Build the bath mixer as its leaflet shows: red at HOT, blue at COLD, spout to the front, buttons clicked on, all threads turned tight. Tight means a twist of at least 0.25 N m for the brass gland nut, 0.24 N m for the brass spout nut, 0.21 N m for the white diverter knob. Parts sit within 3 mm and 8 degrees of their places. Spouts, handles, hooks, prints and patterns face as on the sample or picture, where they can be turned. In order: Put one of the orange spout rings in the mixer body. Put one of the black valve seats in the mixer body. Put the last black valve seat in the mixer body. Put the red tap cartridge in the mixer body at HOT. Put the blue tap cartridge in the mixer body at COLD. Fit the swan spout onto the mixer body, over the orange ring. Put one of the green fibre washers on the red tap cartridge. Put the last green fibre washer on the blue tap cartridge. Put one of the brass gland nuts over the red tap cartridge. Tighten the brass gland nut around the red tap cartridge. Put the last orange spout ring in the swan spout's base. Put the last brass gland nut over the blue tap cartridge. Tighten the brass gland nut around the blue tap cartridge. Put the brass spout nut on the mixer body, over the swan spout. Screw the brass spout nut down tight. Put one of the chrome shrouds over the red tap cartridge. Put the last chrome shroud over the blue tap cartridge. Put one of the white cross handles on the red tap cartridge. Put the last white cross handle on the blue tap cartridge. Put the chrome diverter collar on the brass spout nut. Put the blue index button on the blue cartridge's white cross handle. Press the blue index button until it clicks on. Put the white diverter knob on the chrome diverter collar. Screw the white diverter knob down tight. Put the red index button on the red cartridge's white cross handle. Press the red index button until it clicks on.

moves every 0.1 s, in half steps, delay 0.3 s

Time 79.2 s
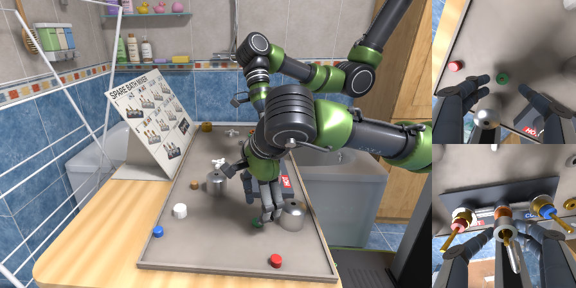C526 R535568411525597501515495599028t500478645i512523646m488521646e605537445 L518585354500600500464500593048t500533645i512468647m488468646e610544343

R501536502
R501532502
R501522502
hold
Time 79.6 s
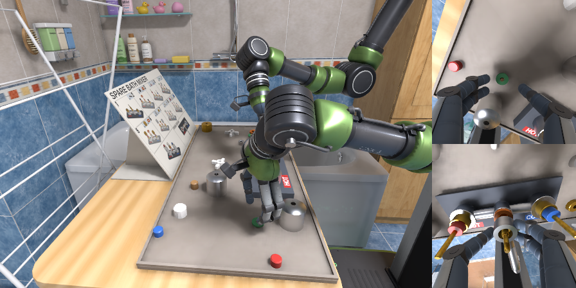C526 R535572411526597501515495599028t500477645i512523646m488521646e606538445 L519585354500600500464500593048t500533645i512468647m488468646e610544343

R501506502
Rt500521493i500481495m500479491
hold
hold
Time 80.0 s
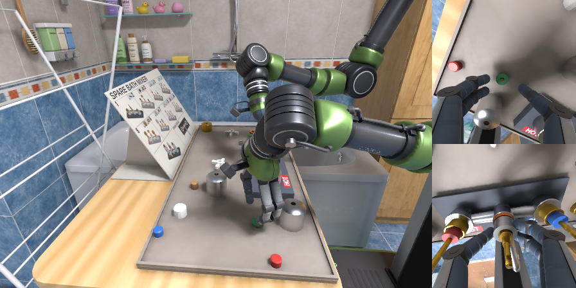C526 R535575411525597501514495599028t500477645i512523646m488521646e606538446 L518585354500600500464500593048t500533645i512468647m488468646e610544343

hold
Rt500511497i500491498m500489496 L502512499t500495500i500505500m500505500
Rt500501500i500500501m500501500 L504524499
Rt500499500i500502500m500502500 L504536499501500502500t500495500i500505500
R500494500t500498500i500503500m500502500 L504540499t500495500i500505500m500505500
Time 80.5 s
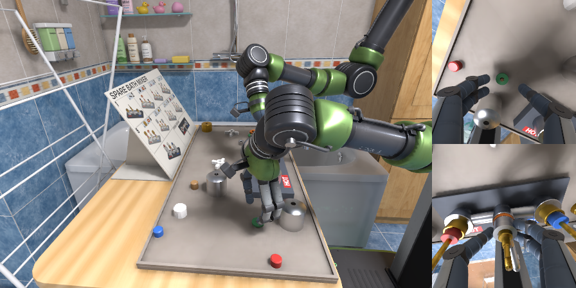C526 R535575412525597501515495599028t500477645i512523646m488521646e607538446 L518585354500600500464500593048t500533645i512468647m488468646e610544343

R501466502t500497500i500503500m500503500 L502534499t500495500i500505500m500505500
R503434501499498503500t500492500i500507500m500508500 L503526501t500495500i500505500
R505408507494486517500i500506500m500509500 Lt500495500i500505500m500504500
R507400512490470536500m500506500 L503506501t500495500i500505500m500504500
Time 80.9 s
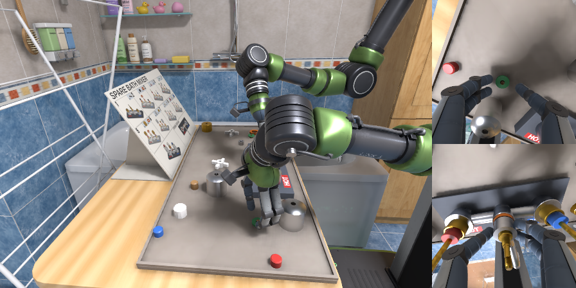C526 R535575412526597501515495599034t500474646i512526647m488524646e606538446 L519591354500600500464500593035t500526645i512475647m488474646e611544343

R508412521488452558500 Lt500495500i500505500m500504500
R510430526488442575500 Lt500495500i500505500m500504500
R510446532494434586500 Lt500495500i500505500m500504500
R511458534502432589500 Lt500499500i500501500m500500501
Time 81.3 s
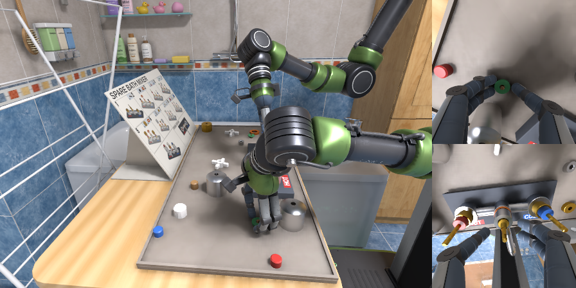C526 R535562412515599500507499600048t500467646i512532647m488532647e608539446 L519593354499600500464500593023t500520645i512481647m488479646e612544343

R511466539514434591500 Lt500497498i500503498m500502499
R509472539524436591500 Lt500493497i500505498m500505498
R508478542536438589500
R506482545547440585500
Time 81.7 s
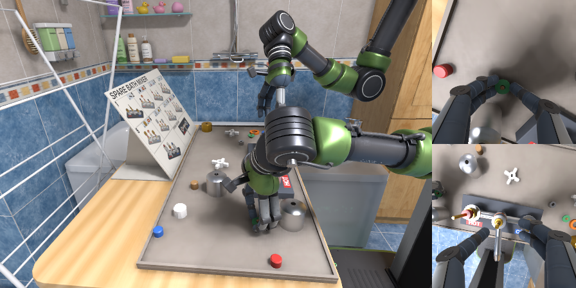C526 R535554417473596495474497596049t500467646i512532647m488533647e622543450 L519593354499600500464499593019t500518646i512483647m488480647e612544343

R504484550561438571500
R504486554575438557500 Lt500495498i500505498
R501490558587438542500
R501494559593440531500
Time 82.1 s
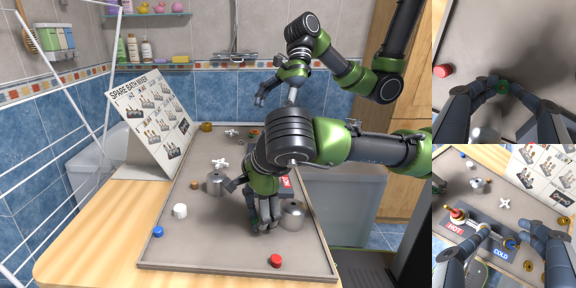C526 R535551424434575496454464581049t500467646i512532647m488533647e639546453 L519593354499600500464499593017t500517645i512483647m488481646e612544343

R500498560598440522500
R500500562601440517500
R500504562601442513500
R501506564602442508500
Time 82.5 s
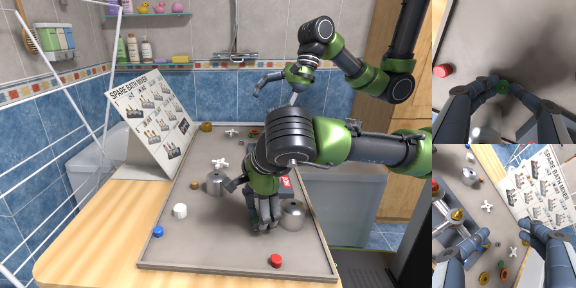C526 R534549433418558501447425539049t500467646i512532647m488533647e644546454 L519593354499600500464500593017t500517645i512484646m488481646e611544343

R501510564601442502500
R499512565601440495500
R498516563600440487500
R498518563599440479500
